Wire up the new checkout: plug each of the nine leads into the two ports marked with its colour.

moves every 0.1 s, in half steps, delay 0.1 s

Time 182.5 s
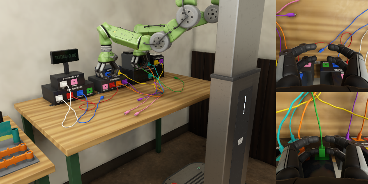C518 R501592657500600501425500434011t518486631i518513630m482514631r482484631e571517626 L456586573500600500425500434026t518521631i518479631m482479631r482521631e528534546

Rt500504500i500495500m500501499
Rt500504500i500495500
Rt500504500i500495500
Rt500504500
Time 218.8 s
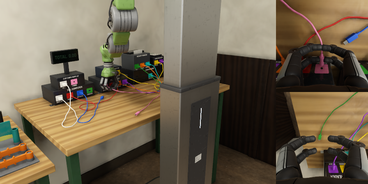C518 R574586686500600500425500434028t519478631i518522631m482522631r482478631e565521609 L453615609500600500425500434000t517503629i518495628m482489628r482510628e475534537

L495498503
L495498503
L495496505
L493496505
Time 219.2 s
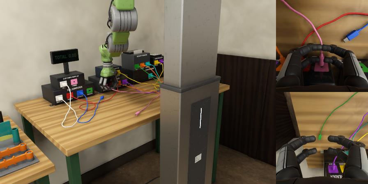C518 R574586685500600500425500434028t519478631i518522631m482522631r482478631e565521608 L452615610500600500425500434000t517503629i518495628m482489628r482510628e474533538

L491496508
L492494510
hold
hold
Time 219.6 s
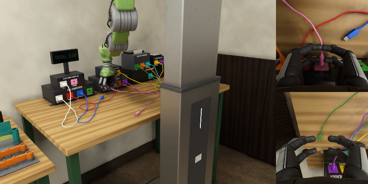C518 R575585685500600500425500434028t519478631i518522631m482522631r482478631e565521609 L451615611500600500424500435000t517503629i518495628m482489628r482510628e473533540

L490494510
L488494513
L485492517
L484492520
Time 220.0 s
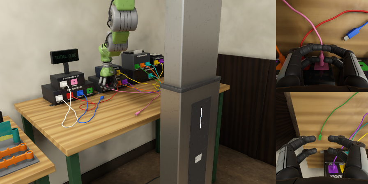C518 R575585685500600500425500434028t519478631i518522631m482522631r482478631e565521609 L451615611500600499424500435000t517503629i518495628m482489628r482510628e473532540

L484492520
L485490517
hold
hold
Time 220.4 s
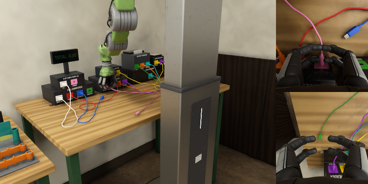C518 R575585685500600500425500434028t519478631i518522631m482522631r482478631e565521609 L450615612500600499424500435000t517503629i518495628m482489628r482510628e472532542

L492494510
L496496503
L498498502t501477478
hold
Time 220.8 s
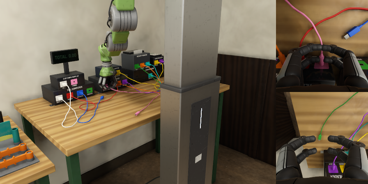C518 R574585685500600500425500434028t519478631i518522631m482522631r482478631e565521609 L450615612500600500424500434000t517503629i518495628m482489628r482510628e473532541

Li500535464
Lm500536467r500465467
Lm500535468r500465468
Lt501485485i500527476m500528479r500472479
Lt501502496i500506494m500509495r500491495
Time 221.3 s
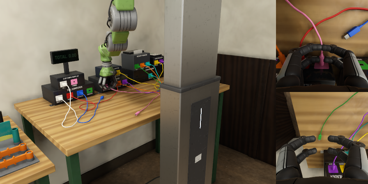C518 R574585685500600500425500434028t519478631i518522631m482522631r482478631e565521609 L450615612500600500425500434000t517503629i518494629m482489628r482510628e473532541

L496498503t501515502i500488501m500493502r500508502
Lt500516503i500483502m500490502r500510502
Lt500515503i500482504m500489503r500511503
Lt500506501i500490502m500493502r500507502
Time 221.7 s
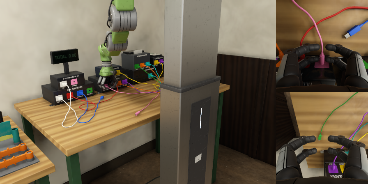C518 R574586686500600500425500434028t519478631i518522631m482522631r482478631e565521609 L450615612500600500425500434018t518518631i518484630m482483629r482517630e473532541

Lt500501500i500498501r500502501
Lt500498500r500499500
Li500502500
hold
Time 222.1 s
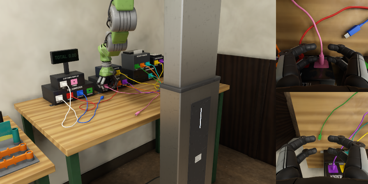C518 R574585685500600500425500434028t519478631i518522631m482522631r482478631e565521609 L450615612500600500425500434025t518520631i518479631m482481630r482521631e473532541

hold
L502496498m500496502
L506482491
L510468480
L519472451500504500500m500499500
L524484426500512500500t500501500i500499500m500501499
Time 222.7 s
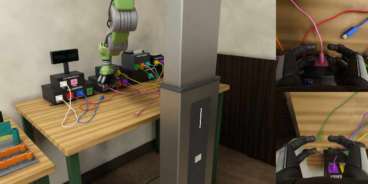C518 R574586686500600500425500434028t519478631i518522631m482522631r482478631e565521609 L451611611500600500425501434024t518520631i518480631m482478632r482521631e474532538

L512496418498534500500
L491500426498558500500
L475502444500570500500
L465502456500570500500
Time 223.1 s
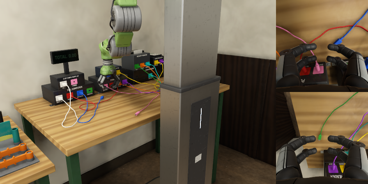C518 R575585685500600500425500434028t519478631i518522631m482522631r482478631e565521608 L453609596500600500411500455026t518521631i518479631m482479631r482521631e478536523

L459504457498566500500
L457508456498558500500
L464512460500540500500
L475512468500522500500
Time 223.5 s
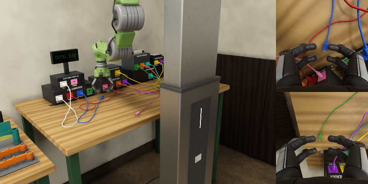C518 R574586686500600500425500434028t519478631i518522631m482522631r482478631e565521609 L445610587500600500400500501026t518521631i518479631m482479631r482521631e478538517

L488508480500510502500
hold
hold
L500500500
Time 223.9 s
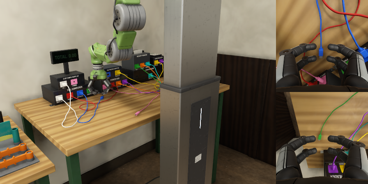C518 R574585685500600500425500434028t519478631i518522631m482522631r482478631e565521609 L441612583500600501401500512026t518521631i518479631m482479631r482521631e478539515

L500502500500502500500
L502516500500512500500
L502530502500520500500t500497500i500503500m500503500r500498500
L502540500500514500500t500494497i500508496m500508496r500492496
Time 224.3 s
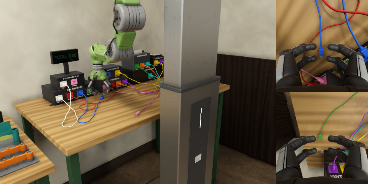C518 R574586686500600500425500434028t519478631i518522631m482522631r482478631e565521609 L442613583500600500401500515026t518521631i518479631m482479631r482521631e478539516

L500540500500506500500t500498500i500502500m500502500r500498500
L500532498t500495497i500509496m500509496r500491496
L500520498t500501501i500498502m500498502r500502502
Li500498501
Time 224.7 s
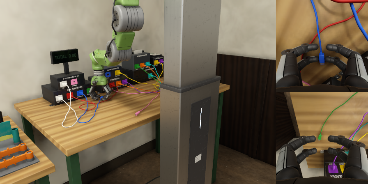C518 R574586686500600500425500434028t519478631i518522631m482522631r482478631e565521609 L442622584500600500402500522017t518517630i518484629m482484629r482516629e477541517

L502502498r500505502
Lt500502501i500497501m500497501
Lt500498501i500502501m500501501r500499501
Lt500495501i500504501m500504501r500496501
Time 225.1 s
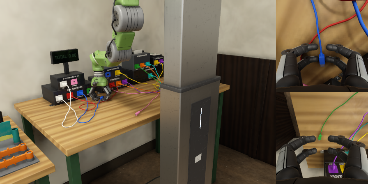C518 R574586685500600500425500434028t519478631i518522631m482522631r482478631e565521609 L442623584500600500402500522018t518517630i518483630m482483630r482517630e477541518

hold
Lt500496500i500505500m500505500r500495500
Lt500497500i500505500m500501500r500499500
Lt500497500i500505500
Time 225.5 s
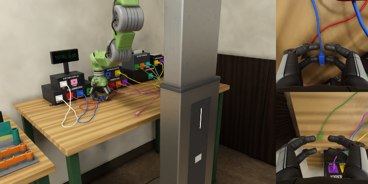C518 R574586685500600500425500434028t519478631i518522631m482522631r482478631e565521609 L442622584500600500402500522009t518512631i518487631m482486631r482514631e477541518

Lt500497500i500505500
Lt500497500i500505500
Lt500497500i500505500
Lt500496500i500505500
Li500505500
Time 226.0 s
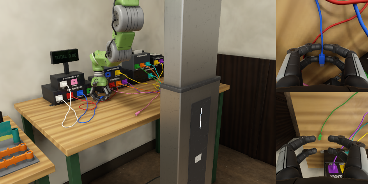C518 R574586685500600500425500434028t519478631i518522631m482522631r482478631e565521609 L442622584500600500402500522001t518509631i518492631m482486631r482515631e477541518

Lt500496497i500509495m500508496r500491496
Lt500485488i500525481m500525483r500475483
Lt500476477i500535464m500535467r500465467
Lt500474475i500537459m500537462r500463462
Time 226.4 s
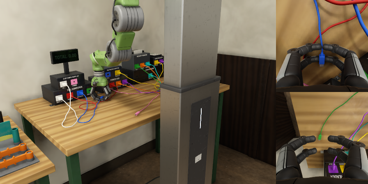C518 R574586685500600500425500434028t519478631i518522631m482522631r482478631e565521609 L442622584500600500402500522000t518507630i518493630m482487630r482513630e477541518

L499498496t501477478i500533464m500537463r500464466
L499490496t502477480i500533465m500536466r500465469
L501482494m500536467
L503472493t499477480
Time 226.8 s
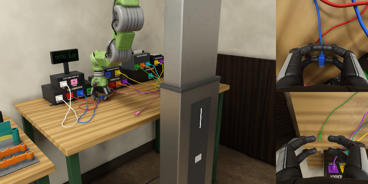C518 R574586686500600500425500434028t519478631i518522631m482522631r482478631e565521609 L442622584500600500402500522000t519505628i518496628m482488628r482512627e477541517

L503468495
L501468496i500534463
L501480496t500477479
hold
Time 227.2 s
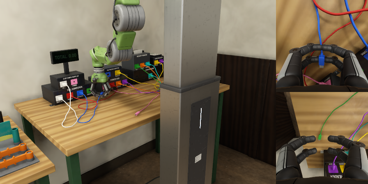C518 R574586685500600500425500434028t519478631i518522631m482522631r482478631e565521609 L442616583500600500402500522000t517504628i518495629m482488628r482511627e478540515

L500498498
Lt502478479
hold
hold
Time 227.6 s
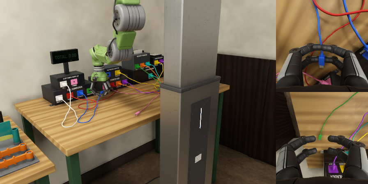C518 R574586686500600500425500434028t519478631i518522631m482522631r482478631e565521609 L442615583500600500402500522000t518504628i518495629m482488628r482511627e478540515

L514482497500494500500t498477479
L528462498500488500500
L546446505502470498500
L560438513501452496500t501477479
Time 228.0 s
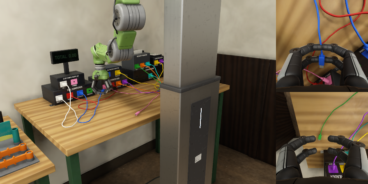C518 R574586686500600500425500434028t519478631i518522631m482522631r482478631e565521609 L445611583500600500402500518000t518505629i518496629m482488628r482512627e479539514

L568440523501438496500
L568446535501430496500
L562456553501428494500t500477478
L548468568501430494500
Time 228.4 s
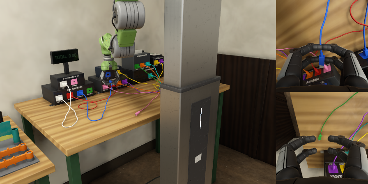C518 R574586685500600500425500434028t519478631i518522631m482522631r482478631e565521609 L459599588501600502403502476000t519504629i518495629m482488628r482511627e482535514

L521484575501442494500
L498498570501458496500
L484504554502476498500
L483506536502488498500
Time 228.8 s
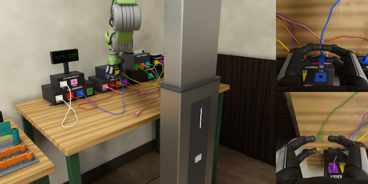C518 R574586686500600500425500434028t519478631i518522631m482522631r482478631e565521609 L464595604504600503422505438000t518504629i518495629m482488628r482511627e480531526

L491504516
hold
hold
R501498496
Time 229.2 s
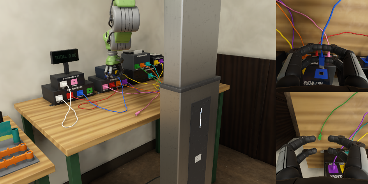C518 R574586686501600500425500434028t519478631i518522631m482522631r482478631e565521608 L462596609505600503425506434000t518504629i518495629m482488628r482511627e478530532

hold
hold
L491498506500500502500
L485498515
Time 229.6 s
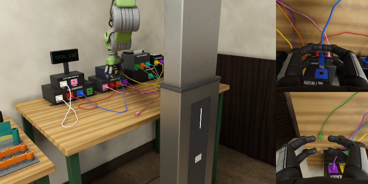C518 R574586685500600500425500434028t519478631i518522631m482522631r482478631e565521608 L462596609504600504425506434000t518504628i518495629m482488628r482511627e478530532

L483496518
L484498513
L487498509
L491498506
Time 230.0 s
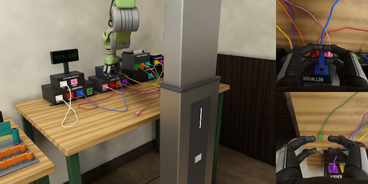C518 R574586685500600500425500434028t519478631i518522631m482522631r482478631e565521608 L459596613504600503425505434000t518504629i518495629m482488628r482511627e476529536

L495498503
L495498503
L495498503r500464469
L495498505
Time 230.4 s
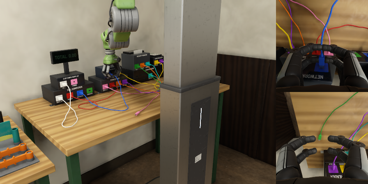C518 R574586685500600500425500434028t519478631i518522631m482522631r482478631e565521608 L458596614504600504425505434000t518504629i518495629m482488628r482511627e476528537

L493496505
L491494508r500464468
L491494508m500537466
L491492508
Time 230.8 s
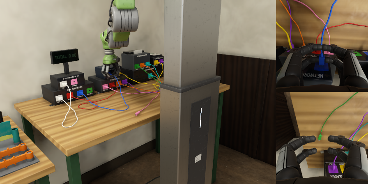C518 R574586685500600500425500434028t519478631i518522631m482522631r482478631e565521608 L456596615504600503425505434000t518504629i518495629m482488628r482511628e475528539

L490492510
L486492513r500464467
L485490515
L483490518
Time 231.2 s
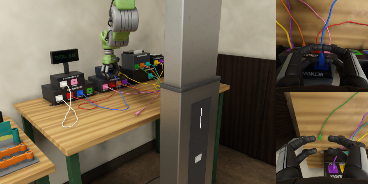C518 R575585685500600500425500434028t519478631i518522631m482522631r482478631e565521608 L456596616504600503425505434000t518504629i518495629m482488628r482511628e474527541

hold
L490488512502500502500t501477478
L495492505i500535462
L500494498e503506493
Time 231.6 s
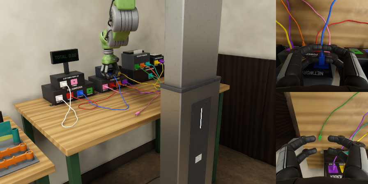C518 R575585685500600500425500434028t519478631i518522631m482522631r482478631e565521609 L455596617503600503425504434000t518504629i518495629m482488629r482511628e474527542

L502494498e501506496
Le500502502
hold
hold
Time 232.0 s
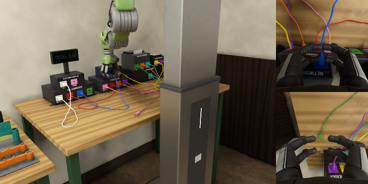C518 R574586686501600500425500434028t519478631i518522631m482522631r482478631e565521609 L455596617503600503425505434000t520504629i518495629m482488629r482511628e474528540

R496486509500506500500 Li500534463
R491480524500512500500 Lt499484485i500527476m500530477r500472478
R491500528500520500500 Lt499501497i500505494m500511494r500490495
R492534522500526500500 Lt499514502i500487501m500494501r500507502
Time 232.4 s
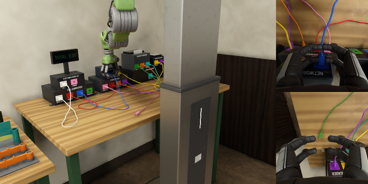C518 R573583688501600500422500437028t519478631i518522631m482522631r482478631e565519611 L455596617503600503425505434000t519504629i518495629m482488629r482511628e474528540

R496568513500522500500 Lt500516503i500483502m500491501r500509502
R498588502502512502500 Lt500516503i500481502m500491501r500509501
R500592498502506502500 Lt500507501i500490502m500494501r500506501
R499582496502504500500 L501498494t500500499i500498500m500499500r500501500
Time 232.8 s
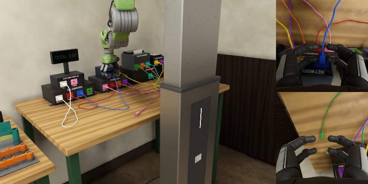C518 R572596692500600499414500449028t519478631i518522631m482522631r482478631e565521616 L455595617503600504425505434023t519520631i518482630m482481630r482519630e474528540

R499562496 L504476487t500498500
R499546496502502500500 L506456476t500498500i500502500m500501500
R501522496 L507456444
L504470409
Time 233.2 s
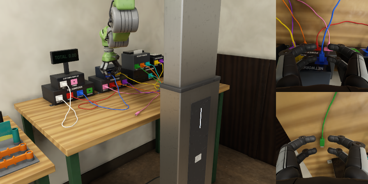C518 R572611692500600499413500451028t519478631i518522631m482522631r482478631e565524619 L456591615503600504425505434025t519521631i518479630m482479630r482521631e475527538

L481486396
L453494397498500500500
L429498408496500501500
L417500421
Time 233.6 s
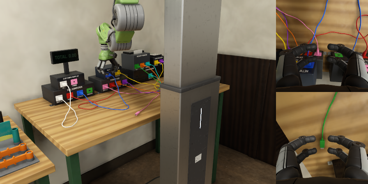C518 R572612691500600500413500451028t519478631i518522631m482522631r482478631e565524619 L452586596503600504425505434025t519520631i518480631m482480630r482520631e478529521

L410500426496500501500
Re500498500 L408498427e489510484
L410496426498500502500
L409496424
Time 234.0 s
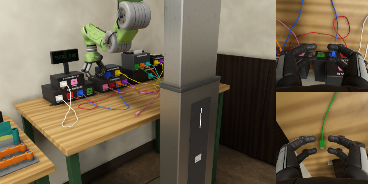C518 R572612692500600500413500451028t519478631i518522631m482522631r482478631e565524619 L434586580503600503425504434025t519520631i518480631m482480630r482520631e476531515

L411496422498500502500
R500498498 L415498419
L416500417496500503500
L420500416
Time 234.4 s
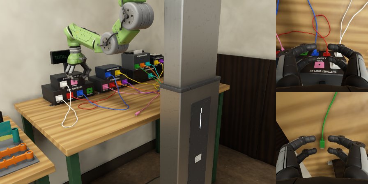C518 R572612691500600500413500451028t519478631i518522631m482522631r482478631e565524619 L415585564502600503425503434024t519520631i518480631m482480630r482520631e473531513

L425500411
L431500408498500502500
L442500405496500503500
L453500409
